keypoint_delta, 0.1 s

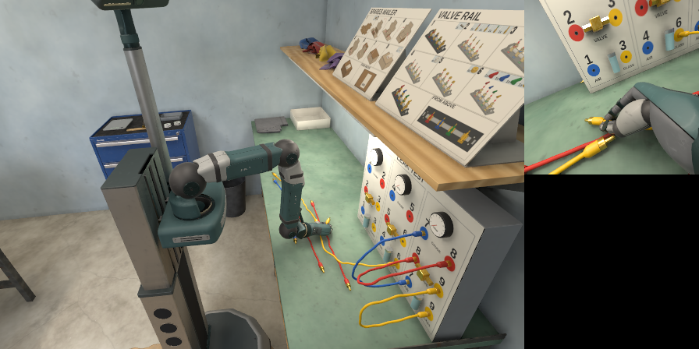R 245 898 1005, 39 48 79, 89 1 -45, 0, tips 16 36 125, 16 55 126, 6 44 69. Base. Camera 909, -3 52 86, 100 6 0

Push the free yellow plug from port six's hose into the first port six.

R501483497500500500500500500t500510497i501491497m500499501 B500500500
